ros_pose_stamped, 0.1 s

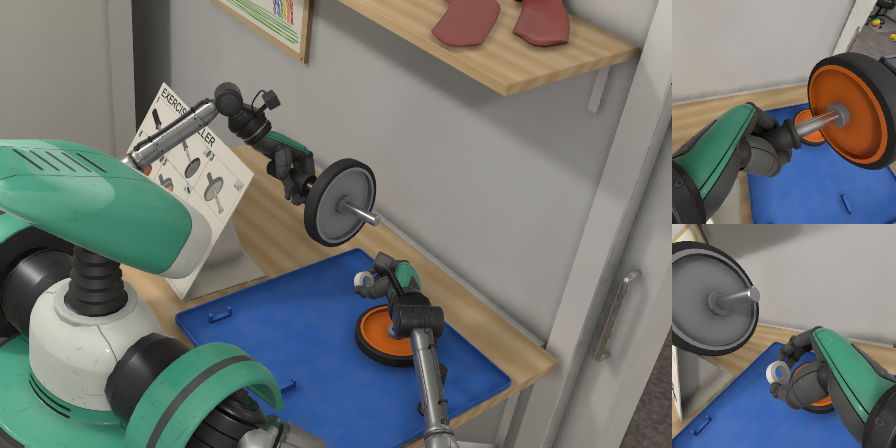R 529 -63 1089, 3 81 -59, 99 7 15, 27, tips 15 26 124, 24 69 126, 6 67 125, -10 43 56, -22 42 51. L 557 130 1154, -25 -58 -78, -97 20 16, 0, tips 14 -43 122, 19 -52 123, 4 -48 122, -12 -52 119, -27 -50 109. Base. Camera -454 -726 2026, 65 50 -57, 66 -75 10
right_pose: {position: {x: 0.5289, y: -0.0634, z: 1.0888}, orientation: {x: -0.582, y: -0.676, z: -0.353, w: 0.282}}
right_gripper: {position: 0.0268}
right_thumb: {thumb_x: 0.0150, thumb_y: 0.0264, thumb_z: 0.1242}
right_index: {index_x: 0.0239, index_y: 0.0690, index_z: 0.1256}
right_middle: {middle_x: 0.0057, middle_y: 0.0673, middle_z: 0.1247}
right_ring: {ring_x: -0.0098, ring_y: 0.0433, ring_z: 0.0557}
right_little: {little_x: -0.0217, little_y: 0.0417, little_z: 0.0510}
left_pose: {position: {x: 0.5570, y: 0.1296, z: 1.1538}, orientation: {x: 0.614, y: -0.715, z: 0.144, w: 0.301}}
left_gripper: {position: 0.0000}
left_thumb: {thumb_x: 0.0136, thumb_y: -0.0431, thumb_z: 0.1217}
left_index: {index_x: 0.0194, index_y: -0.0518, index_z: 0.1225}
left_middle: {middle_x: 0.0037, middle_y: -0.0477, middle_z: 0.1222}
left_ring: {ring_x: -0.0118, ring_y: -0.0520, ring_z: 0.1195}
left_little: {little_x: -0.0273, little_y: -0.0496, little_z: 0.1087}
base: {forward: 0.0000, left: 0.0000, turn_left: 0.000}

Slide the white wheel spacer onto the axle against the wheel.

right_pose: {position: {x: 0.5283, y: -0.1019, z: 1.1099}, orientation: {x: -0.562, y: -0.637, z: -0.411, w: 0.331}}
right_gripper: {position: 0.0122}
right_thumb: {thumb_x: 0.0195, thumb_y: 0.0605, thumb_z: 0.1106}
right_index: {index_x: 0.0213, index_y: 0.0486, index_z: 0.1193}
right_middle: {middle_x: 0.0055, middle_y: 0.0524, middle_z: 0.1188}
right_ring: {ring_x: -0.0099, ring_y: 0.0435, ring_z: 0.0555}
right_little: {little_x: -0.0213, little_y: 0.0417, little_z: 0.0510}
left_pose: {position: {x: 0.5522, y: 0.1195, z: 1.1345}, orientation: {x: 0.614, y: -0.714, z: 0.146, w: 0.303}}
left_thumb: {thumb_x: 0.0170, thumb_y: -0.0647, thumb_z: 0.1120}
left_index: {index_x: 0.0198, index_y: -0.0346, index_z: 0.1140}
left_middle: {middle_x: 0.0045, middle_y: -0.0455, middle_z: 0.1208}
left_ring: {ring_x: -0.0118, ring_y: -0.0518, ring_z: 0.1194}
left_little: {little_x: -0.0271, little_y: -0.0496, little_z: 0.1087}
base: {forward: -0.0001, left: 0.0000, turn_left: 0.000}
